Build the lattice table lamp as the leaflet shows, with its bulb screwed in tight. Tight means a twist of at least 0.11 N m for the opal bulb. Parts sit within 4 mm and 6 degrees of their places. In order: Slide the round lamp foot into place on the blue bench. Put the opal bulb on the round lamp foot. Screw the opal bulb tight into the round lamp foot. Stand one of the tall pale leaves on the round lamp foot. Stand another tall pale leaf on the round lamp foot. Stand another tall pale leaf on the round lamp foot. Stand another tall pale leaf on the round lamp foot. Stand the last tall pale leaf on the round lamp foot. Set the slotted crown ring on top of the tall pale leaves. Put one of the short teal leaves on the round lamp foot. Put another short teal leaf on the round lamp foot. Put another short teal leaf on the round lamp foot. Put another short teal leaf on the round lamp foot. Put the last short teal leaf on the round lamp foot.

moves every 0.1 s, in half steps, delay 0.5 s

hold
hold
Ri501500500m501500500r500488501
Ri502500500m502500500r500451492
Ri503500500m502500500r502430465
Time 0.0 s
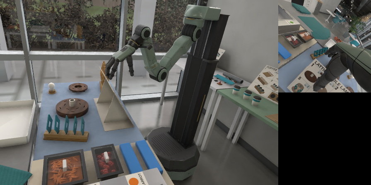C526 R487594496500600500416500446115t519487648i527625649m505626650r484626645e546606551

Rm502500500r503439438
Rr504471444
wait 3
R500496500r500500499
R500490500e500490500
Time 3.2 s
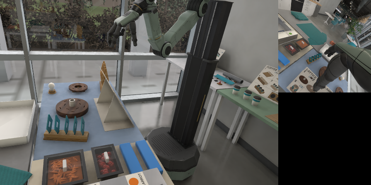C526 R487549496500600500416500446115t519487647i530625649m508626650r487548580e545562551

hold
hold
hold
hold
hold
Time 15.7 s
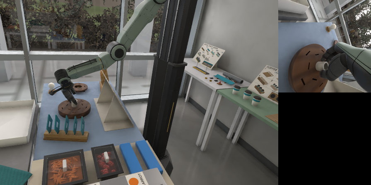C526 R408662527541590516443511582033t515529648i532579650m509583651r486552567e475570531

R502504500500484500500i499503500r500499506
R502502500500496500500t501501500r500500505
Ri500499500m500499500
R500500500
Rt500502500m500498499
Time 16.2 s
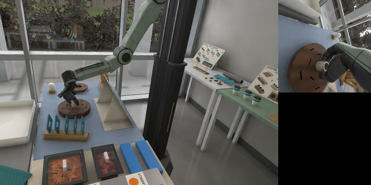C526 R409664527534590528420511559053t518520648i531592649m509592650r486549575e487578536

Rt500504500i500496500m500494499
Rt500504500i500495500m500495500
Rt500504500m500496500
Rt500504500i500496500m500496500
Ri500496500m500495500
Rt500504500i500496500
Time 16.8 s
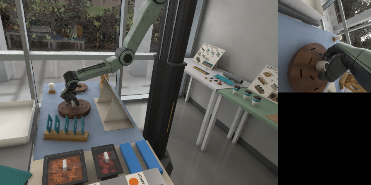C526 R409664527533590529419511558050t519522649i531591650m508591650r486549579e487578536

Rt500499500i500496500m500496500
Ri500496500m500495500
Ri500496500m500495500
Ri500496500m501500500
Rt500506499i499498500m500498499
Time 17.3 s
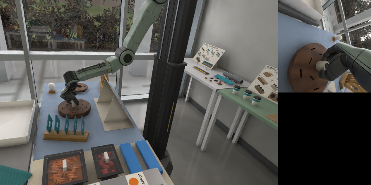C526 R409664527533590529419511558038t520527649i531584650m508583650r486549579e487578536

Rt501518496i499494498m500493497r500500497
Rt502527493i498489496m499488495
Rt502521495i499490497m499490496r500500496
R493500505500504500500m499489496r500500497
R485500512500508500500r500500497
R478498517500512502500t502523495i499491498r500501497
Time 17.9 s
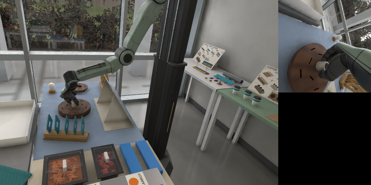C526 R409664527533590529419511558033t519527648i531580650m508579650r486549579e487578536

R471498522500514502500t502529492r500501497
R465500527500514500500t503535490i499494498r500501497
R462500529500516502500i499493498m500492497r500501497
R463498527500516502500r500501497
R469498524500514500500t505534491m500490496r500501497
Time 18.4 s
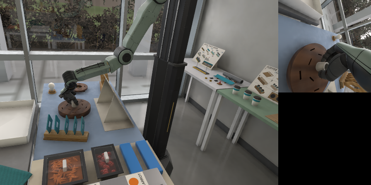C526 R408664528535590528422511561031t519525649i530575649m508574648r486549574e485577536

R474498520500512500500r500501498
R478498515500510502500
R483498510500506502500
R489498508
Rt507535490
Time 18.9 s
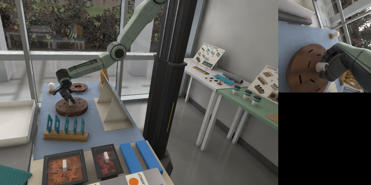C526 R401664534538590522431511571030t517524649i530573648m508573648r486551569e475571534

hold
R493498505
R496496503500504500500
R504494497500508500500
R511492490500510500500
R516492486500512500500t506532491i498490497m499488495
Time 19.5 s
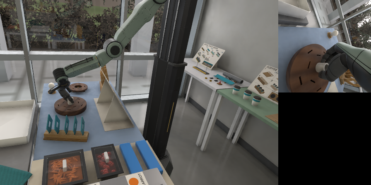C526 R399664535539590520435511575029t517524649i530572648m508573648r486551568e469567533

R522494483500514498500t505528492i497487495m499484493
R528496480500514498500
R529496476500514498500
R527496476500514498500
R525496476500514498500
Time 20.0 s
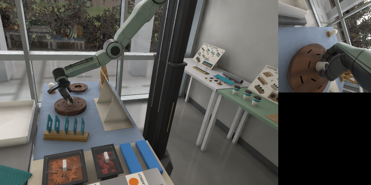C526 R400663534539590518440510579029t520531648i532578650m508579650r486551568e470568533

R525496478500514498500
R525496478500514498500
R525496478500514498500
R522496481500512498500
R518496483500510498500t502524493m499481491
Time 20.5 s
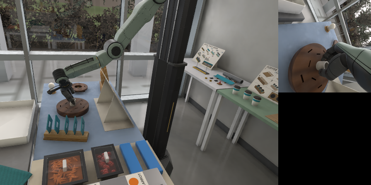C526 R406663529541590513450510586029t521532648i532579650m508580650r486551568e471568531

hold
R507496491
hold
hold
R498496500
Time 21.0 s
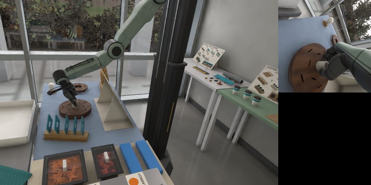C526 R411663525543590509459510591029t521532648i532580650m508580650r486551568e471567529

R495496505
R489496510
R484496514
R482496517
R482496517t503531491i499491497
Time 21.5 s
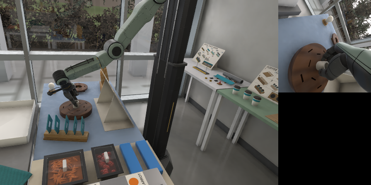C526 R412663525543590508460511591029t521531648i531579649m507579649r486551568e471567529

Rt503533491i499494499m500488495
R491496509500502502500
R493496507
hold
R495498505500500500500t502526494i500496498m500491496
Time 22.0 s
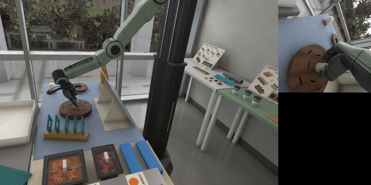C526 R410663527544590508460511591029t520524649i529571647m507573647r486551568e469566529

Rt500509499i500499500m500497499
Rt500499500i500501500m500501500
hold
R496498503i500502500m500502500
Rt500502499
Rt500500499i500504500m500503500
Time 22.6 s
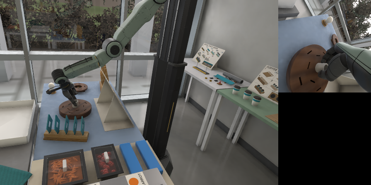C526 R409663527543590508460511591029t520523649i530571648m508573648r486551568e469566530

Rt501499499i500510501m500509501r500499503
Rt501497500i501515502m500514502r500498507
Rt501495500i501517502m500516502r501497508
Rt500492499i501515501m500514501r500498508
Rt500493499i500512500m500511500
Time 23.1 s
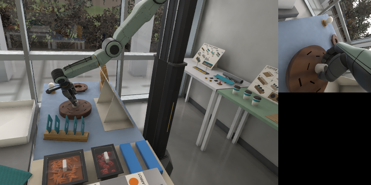C526 R409663528543590508460511591036t519519649i530573648m508576648r486551568e468566530

Rt499497500r500500503
Rt500501500i500504500
Rr500500501
Rt500501500
hold
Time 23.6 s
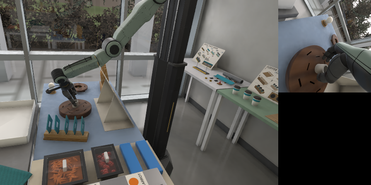C526 R409663528543590508460511591065t520512648i531596650m508596650r486548578e468565530

hold
R502500500
R506498497
R511494492
R509484493
R503472495
R502456498
R500448500500498498500
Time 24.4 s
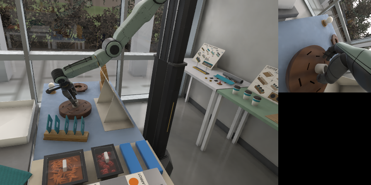C526 R409663528543590508460511591068t520512648i531600650m508599650r486548579e469566530

R495458505495492497500
R489476510493486495500
R478490517489476491500
R465498523486466490500
R456502532483454490500
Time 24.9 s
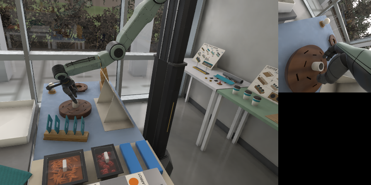C526 R410653526543590508460511591068t519512648i531600650m508599650r486548579e475571532

R449500539481446491500
R446498546481444493500
R444498546481444496500
R444498548482444502500
R440496551481442507500
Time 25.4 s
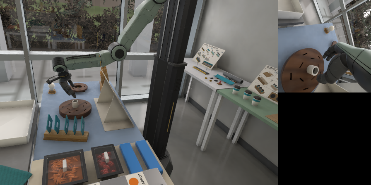C526 R403650532547587510438525574068t519512648i531600650m508599650r486548579e476573538

R439494555482442513500
R437490559486444516500
R441488556493446519500
R445488552497446521500
R448490551505446522500
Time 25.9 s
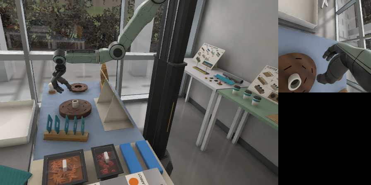C526 R387650545542589520410537525068t519512648i531600650m508599650r486548579e474573547

R450490551511448523500
R454490549515450522500
R454488547519452522500
R454488547523452523500
R458488548525456523500
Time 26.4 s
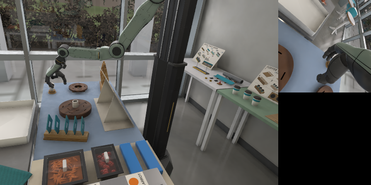C526 R371647560517594529406524477068t519512648i531600650m508599650r486548579e474574556

R467488539523466517500
R477490525518476512500
R488496514511486509500
R497498505
R500500500
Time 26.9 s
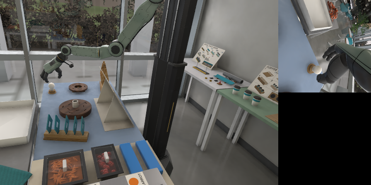C526 R355643575477585546424514436068t519512648i531600650m508599650r486548579e473573563

hold
hold
R500506500e500506500
R500520500e500520500
R500534500e500534500
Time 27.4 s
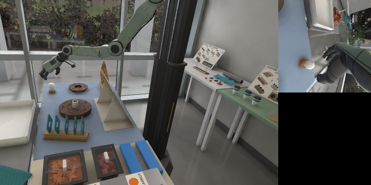C526 R351642579466579550432516429068t519512648i531600650m508599650r486548579e472573564

R500538500e500540500
R500528500e502532500
R502514500e502516500
hold
R500498498
hold
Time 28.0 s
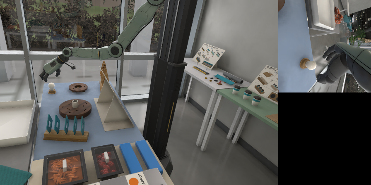C526 R351647579466579550431516429068t519512648i531600650m508599650r486548579e472579564

hold
R497520505
R493540509
R490548514
R490546514
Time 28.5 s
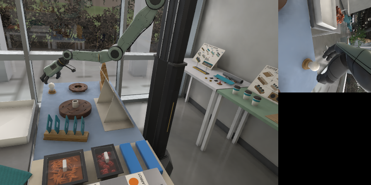C526 R351650579466579550431515429068t519512648i531600650m508599650r486548579e472581564

R493540511
R497530508
R499516504
hold
hold
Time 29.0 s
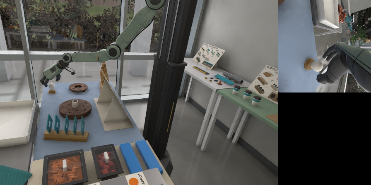C526 R350657581466579550431516429068t519512648i531600650m508599650r486548579e468578565

hold
Rt500502500i500498500m500499500
Rt500506500i500495500m500495500
hold
Rt500505500i500495500m501495500
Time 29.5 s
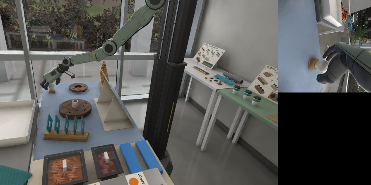C526 R348664583466579550431515429068t519512648i531600650m508599650r486548579e462573567

Rt500504500i500495500m501495500
Rt500504500i500495500m500495500
Ri500495500m500495500
Rt500504500i500495500m500495500
Ri500495500m500495500
Rt500504500i500495500m500495500
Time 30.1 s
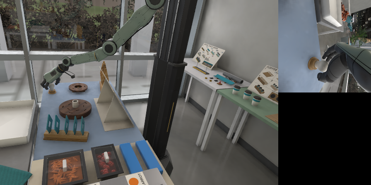C526 R349664583466579550431515429055t520518648i531593650m508593650r486548579e462574567

Rt500504500i500495500m500495500
Rt500504500i500495500m500495500
Rt500499500i500495500m500495500
Rt500501500i500499500m499500500
Rt500506499i500499499m500499499r500500499
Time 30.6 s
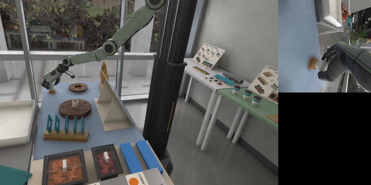C526 R349664583466579550431515429044t520523648i531586650m508586650r486548579e462574567

Rt501512498i500498499m500499499r500500496
R500496500i499496499m500496499
R500482500t501510499i499494499m500495499r500500496
R500466500r500500497
R500460500r500500497
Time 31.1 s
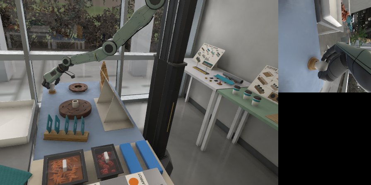C526 R349664583466579550431515429039t520524649i531582650m508582650r486548579e462574567

R500464500t501510499i499493499m500495499r500501497
R500480500t501510498r500501497
hold
Rm500496499r500501497
hold
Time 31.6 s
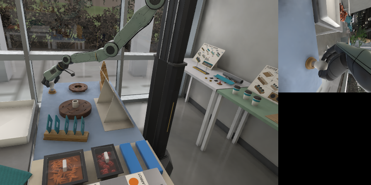C526 R349659583466579550432515429035t520527649i531582650m508580649r486548574e465576566

R502498500
R506490497500498498500r500502498
R511482492499494496500
R526484480501484494500
R544492468501472492500
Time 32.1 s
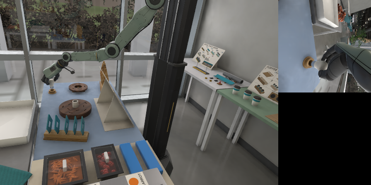C526 R348655583466579550431515429035t520527649i531582650m508580650r486550569e467577566

R562490453501458490500
R575482445501448490500
R581476443499442492500
R579474443499440494500
R579476441499440496500
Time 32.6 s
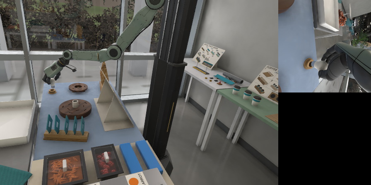C526 R354652578463581546442519421035t520527649i531582650m508580650r486552567e473581565

R578480437498440498500
R579486431498440498500
R581492426496440501500
R583496424494440501500
R583496426494442501500
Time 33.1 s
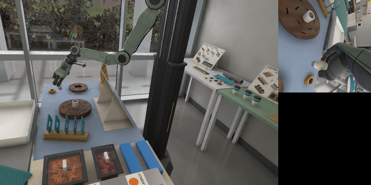C526 R375646561448583522492521403035t520527649i531582650m508580650r486552567e488588564

R583496430492446501500
R580498437492448501500
R564498451492458501500
R544500466494472501500
R522500483496486499500
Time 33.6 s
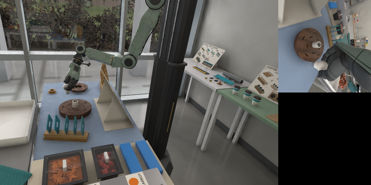C526 R398643540443582488546519413035t520527649i531582650m508580650r486552567e498592561

hold
hold
hold
R500510498
R499520496
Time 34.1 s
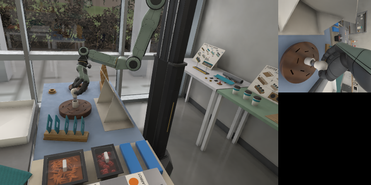C526 R413642528449579467570517431035t520527649i531582650m508580650r486552567e503593559

R501520496
R500514500
R500512500
R500512500
R502510500502498500500
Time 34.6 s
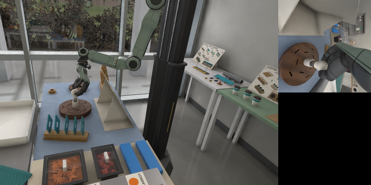C526 R413644527450580466571515431035t520527649i531582650m508580650r486552567e503593559

R500510500
R498510500500500500500
hold
hold
R500508498502518500500t503515497i499492498m500495498
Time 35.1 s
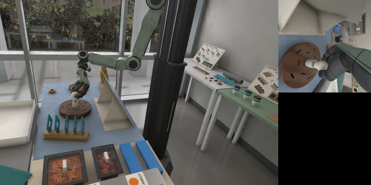C526 R413647527450580466571515431035t520527648i531582650m508580650r486552567e503593559

R499508494502538500500t503516497
R501508492502558500500
R501508490500570500500i499492498
R499506490500570500500
R497506490500564500500
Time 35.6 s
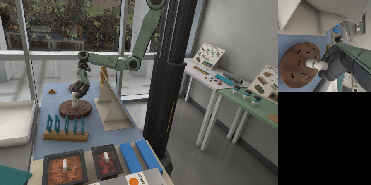C526 R413648527448579469568516428034t519527648i530581650m508580649r486552567e505594559

R495506493500558502500
R495506493500554502500
R495506495500550502500
R495506495498548502500
R493506495498546500500
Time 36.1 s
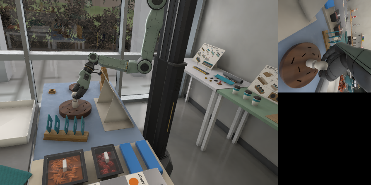C526 R413648526440580504515516402034t519527648i530581650m508579649r486552567e524596557

R493506495500544500500
R493506495500544500500
R494506497500544500500
R492506497500544502500
R492506497500544502500
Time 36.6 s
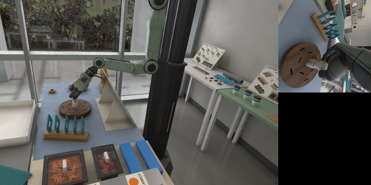C526 R413648525447580529472516405034t519527648i531581650m508579649r486552567e530596559

R492504497500548500500
R490504497500552500500
R488506500500556500500
R488506500500564500500
R486506502500572500500
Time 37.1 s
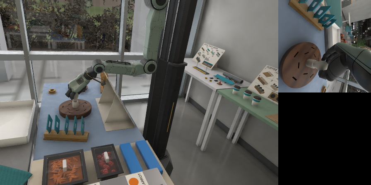C526 R412648525465579550433516428034t519527648i531581650m508579649r486552567e526596558

R486506502500576500500
R486504504500578500500
R487504506500578500500
R487504508500578500500
R489504510502576500500t505517497m500497500
